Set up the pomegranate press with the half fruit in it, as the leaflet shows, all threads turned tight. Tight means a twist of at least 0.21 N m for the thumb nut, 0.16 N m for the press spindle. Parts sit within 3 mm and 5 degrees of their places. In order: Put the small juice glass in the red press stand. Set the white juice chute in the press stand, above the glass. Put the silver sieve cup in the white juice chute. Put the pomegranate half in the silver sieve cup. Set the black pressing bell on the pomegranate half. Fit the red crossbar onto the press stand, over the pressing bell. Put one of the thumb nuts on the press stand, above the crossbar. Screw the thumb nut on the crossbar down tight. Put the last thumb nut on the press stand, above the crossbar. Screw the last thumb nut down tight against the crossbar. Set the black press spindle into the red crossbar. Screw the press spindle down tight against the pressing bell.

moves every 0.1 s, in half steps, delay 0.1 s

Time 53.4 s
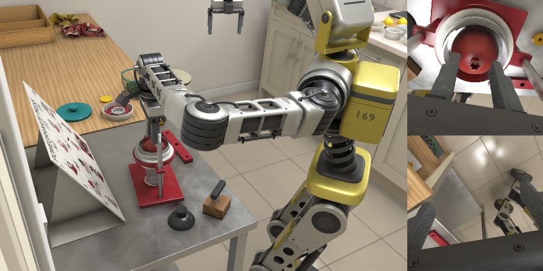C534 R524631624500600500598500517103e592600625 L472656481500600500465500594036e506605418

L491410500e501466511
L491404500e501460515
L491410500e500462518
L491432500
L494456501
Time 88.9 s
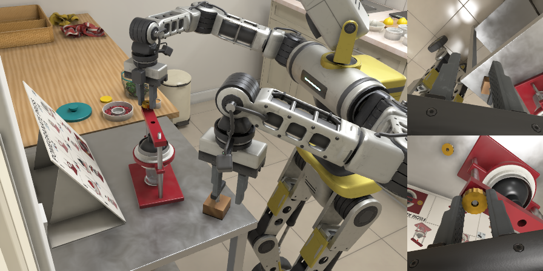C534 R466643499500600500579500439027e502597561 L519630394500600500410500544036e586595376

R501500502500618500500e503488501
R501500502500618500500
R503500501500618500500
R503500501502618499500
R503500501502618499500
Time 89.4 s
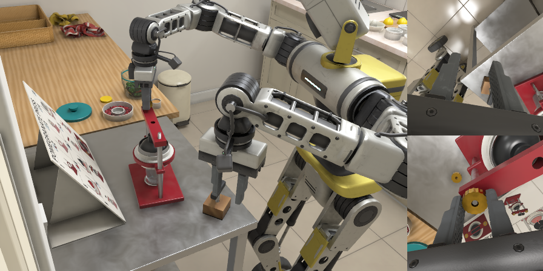C534 R466643499500600500480500402027e503595561 L519630394500600500410500544036e586595376

R502500499500618500500e505484497
R502500499500618500500
R502500499500618500500
R502500499500616500500
R502500499500598500500
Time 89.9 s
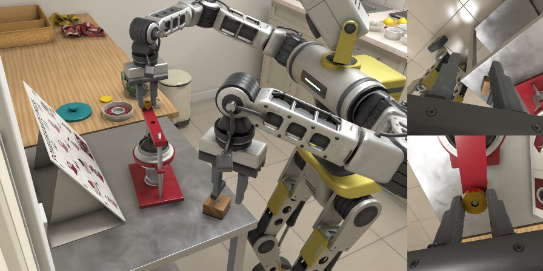C534 R466643499500600500403500474027e504591561 L519630394500600500410500544036e586595376

R500500500500576500500
R500500500500542500500
R500500500500514500500
hold
hold
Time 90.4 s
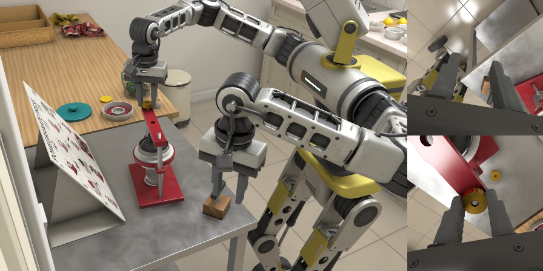C534 R466643499500600500400500509027e504590561 L519630394500600500410500544036e586595376

R500500500500496500510
R500500500500488500509
R500500500500462500500
R500500500500432500500
R500500500500406500500
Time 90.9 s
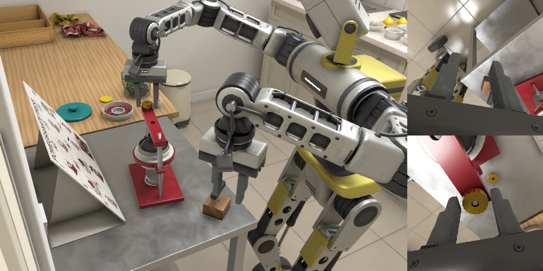C534 R466643499500600500402500481037e503592561 L519630394500600500410500544036e586595376

R500500500500390500500
R500500500500384500500e498504501
R500500500500382500500
R500500500500382500500
R500502500500382500500
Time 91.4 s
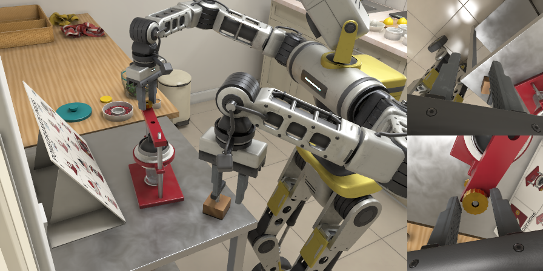C534 R466643499500600500470500404036e503594561 L519630394500600500410500544036e586595376

R500500500500382500500
R500500500500382500500
R500500500500382500500
R500500500500382500500
R500500500500382500500e500502500
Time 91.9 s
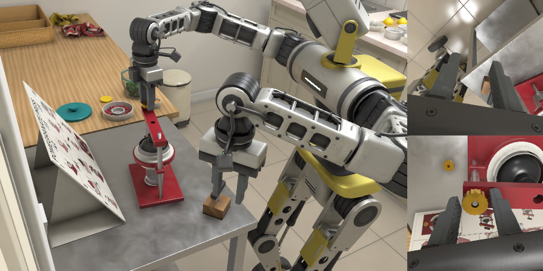C534 R466643499500600500573500431036e502597561 L519630394500600500410500544036e586595376

R500500500500382500500
R499500498500382500500
R500500500500382500500
R500500500500382500500
R500500500500382500500
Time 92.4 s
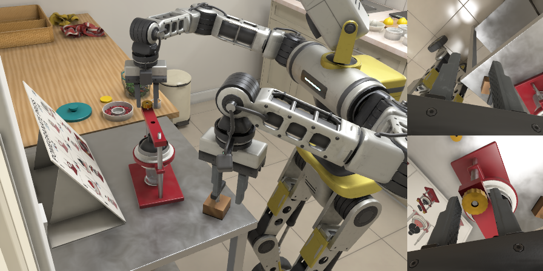C534 R466643499499600500594501535036e501599561 L519630394500600500410500544036e586595376

R500500500499382498500
R500500500502382499500e499502498
R500500500500382500500
R500500500500380500500
R500500500500380500500
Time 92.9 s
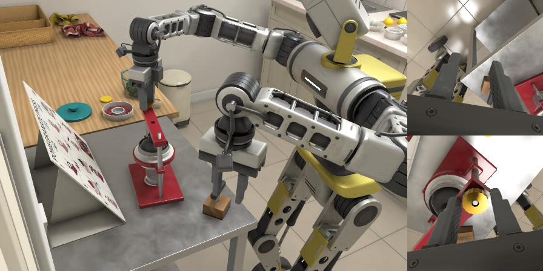C534 R466643499500600500510500600036e501601561 L519630394500600500410500544036e586595376

R500500500500386500500
R500500500500402500500
R500500500500426500500
R500500500500458500500
hold
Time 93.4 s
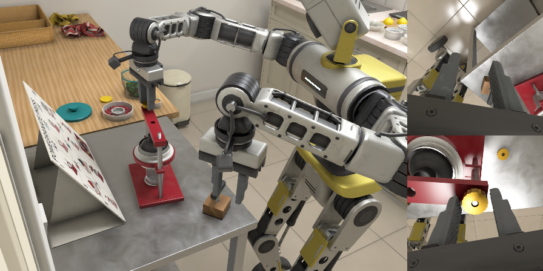C534 R466643499500600500437500577036e501602561 L519630394500600500410500544036e586595376

hold
hold
R500500500500504500486
R500500500500512500500e502490499
R500500500500538500500
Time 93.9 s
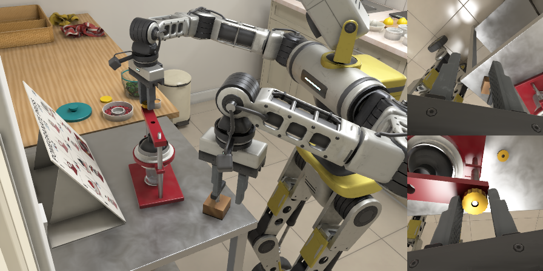C534 R466643499500600500439500579027e501601561 L519630394500600500410500544036e586595376

R500500500500568500500
R500500500500594500500
R500500500500610500494
R500500500500616500500
R500500500500618500500
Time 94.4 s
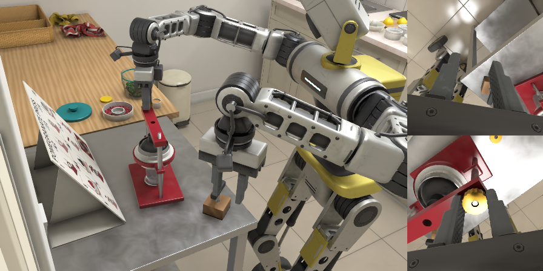C534 R466643499500600500522500598027e501600561 L519630394500600500410500544036e586595376

R500500500500618500500
R500500500500618500500e502488499
R500500500500618500500
R500500500500620500500
R500500500500620500500
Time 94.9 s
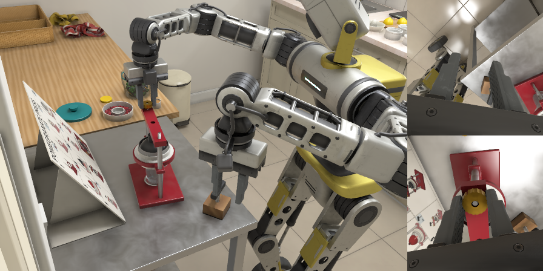C534 R466643499500600500597500523027e502598561 L519630394500600500410500544036e586595376

R500500500500618500500
R500500500500618500500
R500500500500618500500
R500500500500618500500e504484498
R500500500500618500500
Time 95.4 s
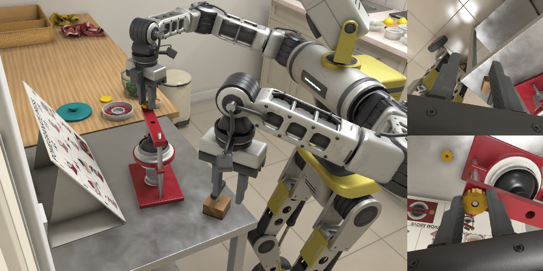C534 R466643499500600500564500423027e502596561 L519630394500600500410500544036e586595376

R500500500500618500500
R500500500500618500500
R500500500500620500500
R500500500500620500500
R500500500500618500500
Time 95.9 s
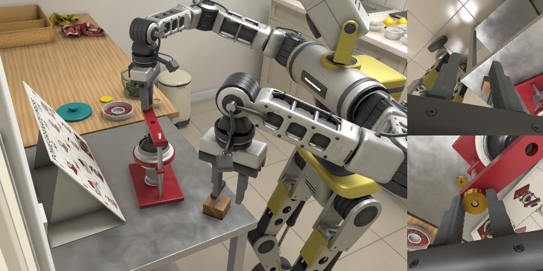C534 R466643499500600500458500409027e503594561 L519630394500600500410500544036e586595376

R500500500500618500500
R500500500500618500500e504484498
R500500500500614500500
R500500500500598500500
R500500500500576500500
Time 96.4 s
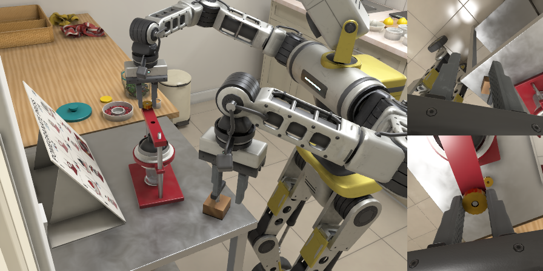C534 R466643499500600500400500490027e504591561 L519630394500600500410500544036e586595376

R500500500500542500500
R500500500500514500500
hold
hold
R500500500500496500510
R500500500500488500509
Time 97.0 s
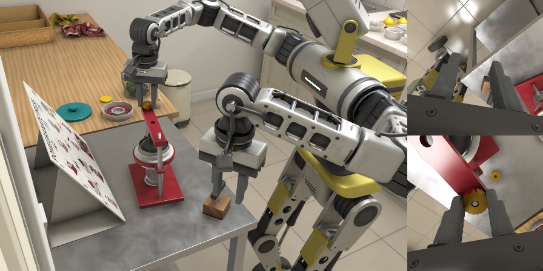C534 R466643499500600500400500509027e504591561 L519630394500600500410500544036e586595376

R500500500500462500500
R500500500500432500500
R500500500500406500500
R500500500500390500500
R500502500500384500500
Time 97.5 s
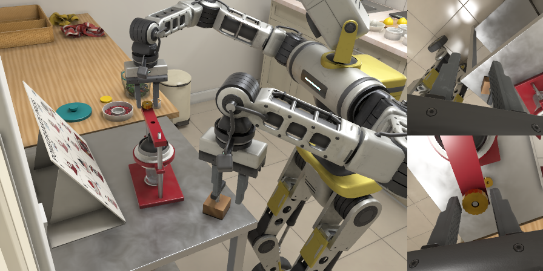C534 R466643499500600500412500453036e503593561 L519630394500600500410500544036e586595376

R500500500500382500500e499502498
R500500500500382500500
R500498500500382500500
R500500500500382500500
R500502500500382500500
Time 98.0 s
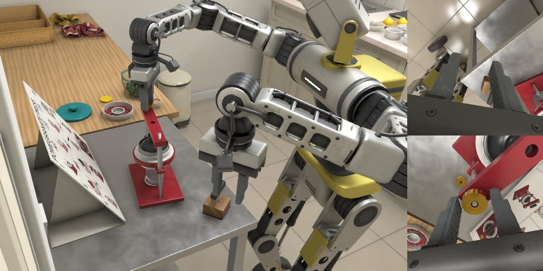C534 R466643499500600500503500400036e502595561 L519630394500600500410500544036e586595376

R500500500500382500500
R500500500500382500500
R500500500500382500500
R500500500500382500500
R500500500500382500500e500502500
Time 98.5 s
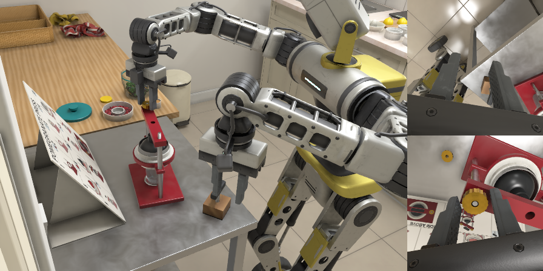C534 R466643499500600500591500459036e502598561 L519630394500600500410500544036e586595376

R500500500500382500500
R500500500500382500500
R500500500499382498500
R500500500499382498500
R500500500500380500500
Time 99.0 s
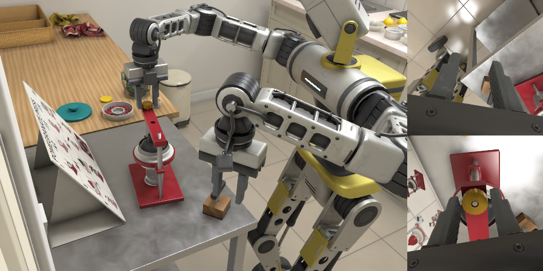C534 R466643499500600500577500563036e501600561 L519630394500600500410500544036e586595376

R500500500500380500500e500500500
R500500500500382500500
R500500500500382500500
R500500500500386500500
R500500500500402500500
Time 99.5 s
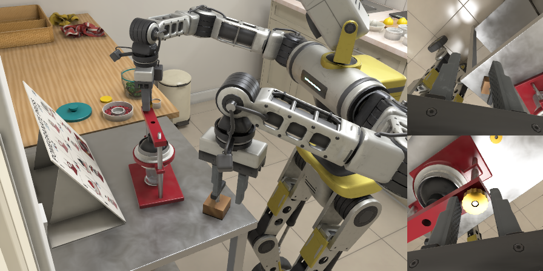C534 R466643499500600500477500597036e501601561 L519630394500600500410500544036e586595376

R500500500500426500500
R500500500500458500500
hold
hold
hold
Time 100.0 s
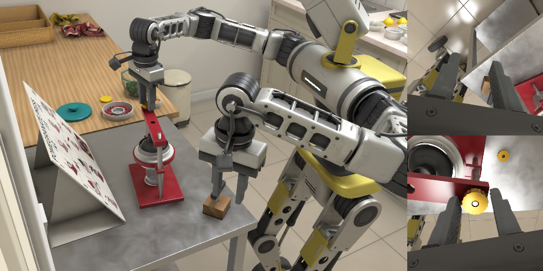C534 R466643499500600500436500577036e501602561 L519630394500600500410500544036e586595376

R500500500500504500486
R500500500500512500500
R500500500500538500500
R500500500500568500500
R500500500500594500494
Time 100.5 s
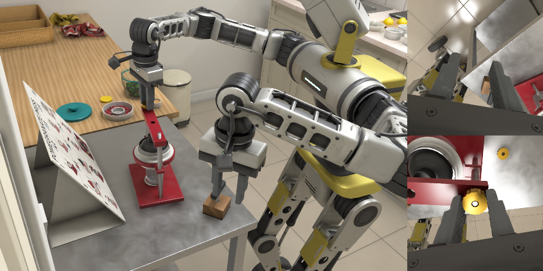C534 R466643499500600500453500588027e501602561 L519630394500600500410500544036e586595376

R500500500500610500500e503486501
R500500500500616500500
R500500500500618500500
R500500500500618500500
R500500500500618500500
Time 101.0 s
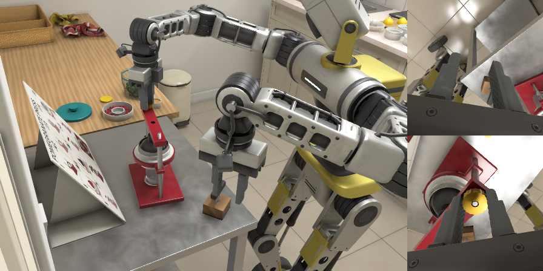C534 R466643499500600500553500585027e501600561 L519630394500600500410500544036e586595376

R500500500500618500500
R500500500500618500500
R500500500500618500500
R500500500500620500500e502488499
R500500500500620500500
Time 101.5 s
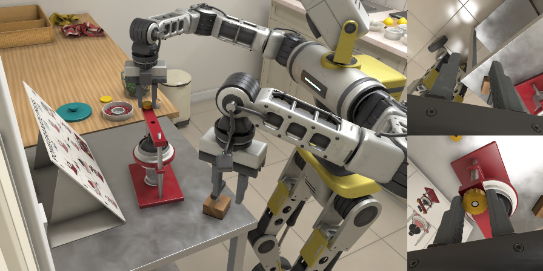C534 R466643499500600500599500490027e502598561 L519630394500600500410500544036e586595376

R500500500500618500500
R500500500500618500500
R500500500500618500500
R500500500500618500500e504486498
R500500500500618500500
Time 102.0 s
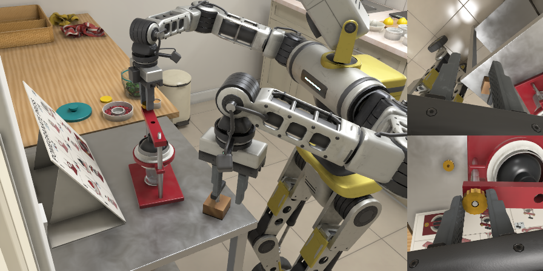C534 R466643499500600500535500406027e502596561 L519630394500600500410500544036e586595376

R500500500500618500500
R500500500500618500500
R500500500500620500500
R500500500500620500500
R500500500500618500500
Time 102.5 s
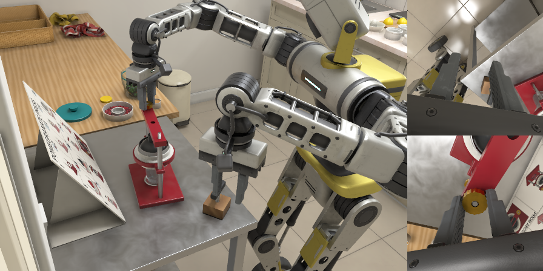C534 R466643499500600500431500428027e503593561 L519630394500600500410500544036e586595376

R500500500500614500500e505482497
R500500500500598500500
R500500500500576500500
R500500500500542500500
R500500500500514500500
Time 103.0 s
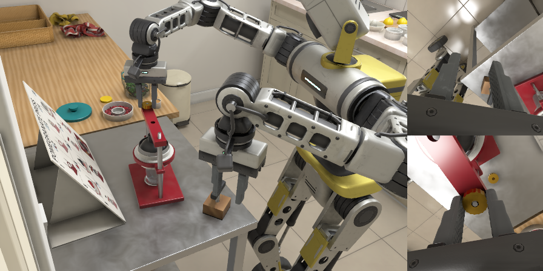C534 R466644499500600500400500507027e504590561 L519630394500600500410500544036e586595376

hold
hold
R500500500500496500510
R500500500500488500509
R500500500500462500500
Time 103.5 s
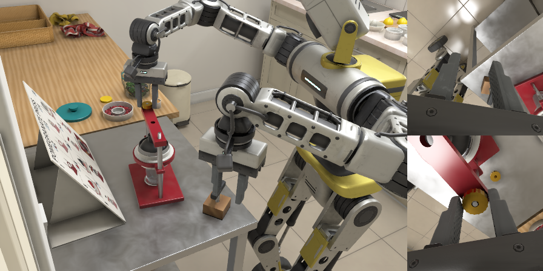C534 R466643499500600500400500506036e504591561 L519630394500600500410500544036e586595376

R500500500500432500500
R500500500500410500500
R500500500500398500500
R500500500500392500500
R500500500500390500500
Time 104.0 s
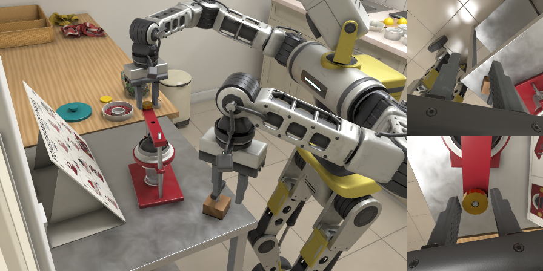C534 R466643499500600500429500430036e503593561 L519630394500600500410500544036e586595376

R500500500500388500500
R500502500500388500500
R498500501500390500500
R500500500500390500500e500502500
R502500499500390500500
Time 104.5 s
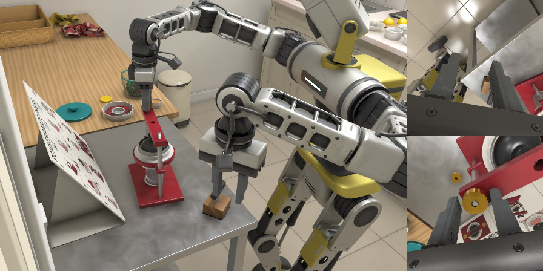C534 R466644499500600500525500403036e502596561 L519630394500600500410500544036e586595376

R502500499500390500500
R500500500500390500500
R498500501500390500500
R500500500500388500500
R500502500500388500500
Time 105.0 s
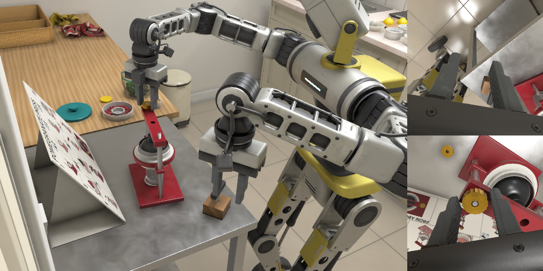C534 R466644499500600500596500473036e502598561 L519630394500600500410500544036e586595376

R500500500500390500500e500500500
R500500500500394500500
R500498500500406500500
R500500500500426500500
R500500500500458500500
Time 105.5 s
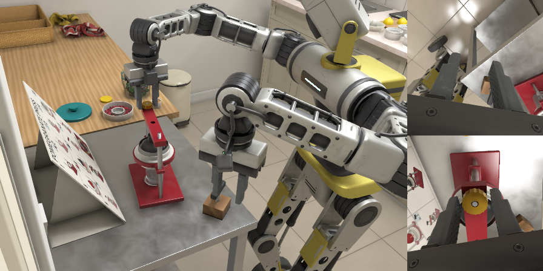C534 R466643499499600500581500559036e501599561 L519630394500600500410500544036e586595376

hold
hold
hold
R500502500500504500486
R500500500500514500500
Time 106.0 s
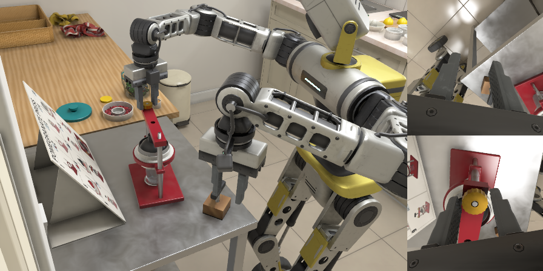C534 R466644499499600500578500563028e501600561 L519630394500600500410500544036e586595376

R500500500500538500500
R500500500500566500500
R500500500500590500494
R500500500500602500500
R500500500500608500500
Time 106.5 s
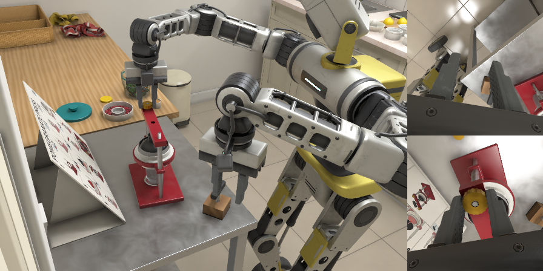C534 R466644499500600500600500503027e501599561 L519630394500600500410500544036e586595376

R500500500500610500500e503488501
R500500500500610500500
R500500500500608500500
R500500500500608500500
R500500500500610500500
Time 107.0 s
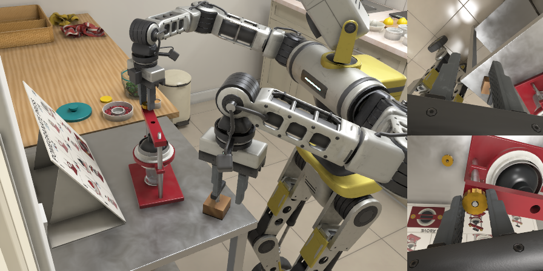C534 R466644499500600500554500416027e502597561 L519630394500600500410500544036e586595376

R500500500500610500500
R500500500500610500500e504486500
R500500500500610500500
R500500500500610500500
R500500500500608500500
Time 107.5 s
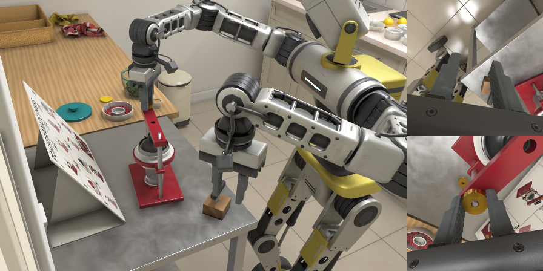C534 R466644499500600500455500411027e503594561 L519630394500600500410500544036e586595376

R500500500500608500500
R500500500500610500500
R500500500500608500500
R500500500500594500500
R500500500502574499500e505484497
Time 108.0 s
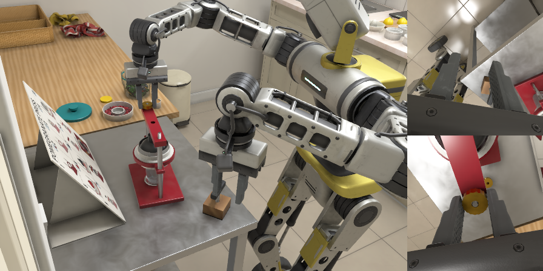C534 R466644499500600499401500487030e503592561 L519630394500600500410500544036e586595376

R500500500502544499500
hold
hold
R500500500500500500490
R500500500500500500517
hold
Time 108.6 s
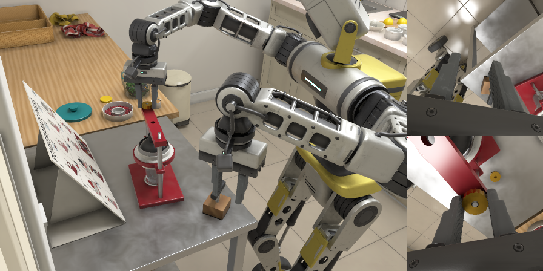C534 R466644499500600500400500506029e504591560 L519630394500600500410500544036e586595376

hold
hold
R500496500
R501480502500498500500
R499462507500490500500
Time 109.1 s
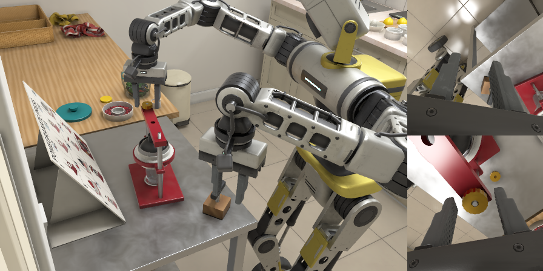C534 R466642499500600500400500505046e504590560 L519630394500600500410500544036e586595376

R495468527500462500500
R492484546500432500500
R493498557500416500500
R495506556500414500500
R495518554500414500500
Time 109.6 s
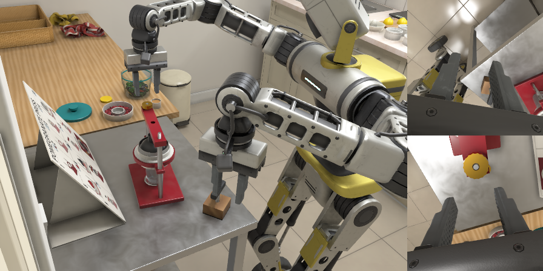C534 R465638511500600500415500448046e506591570 L519630394500600500410500544036e586595376

R497528548500412500500
R499538543500412500500
R502544539500412500500
R505552538500412500500
R505560533500414500500e509526531
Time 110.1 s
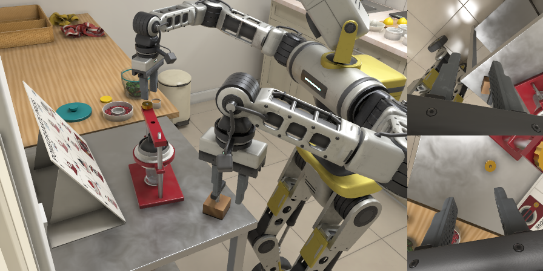C534 R465649523500600500481500402046e508599581 L519630394500600500410500544036e586595376

R502564526500414500500e507524523
R497566517500412500500e503526514
R492568506500412500500
R488570495500414500500
R479574479500414500500
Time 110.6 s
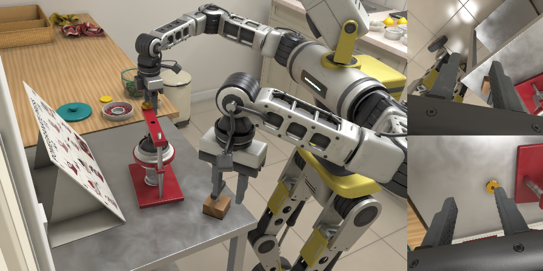C534 R464667526500600500558500419046e508607583 L519630394500600500410500544036e586595376

R472576467500414500500
R468578458500414500500
R466574454500420500500
R474558466498440501500
R486538480498464501500
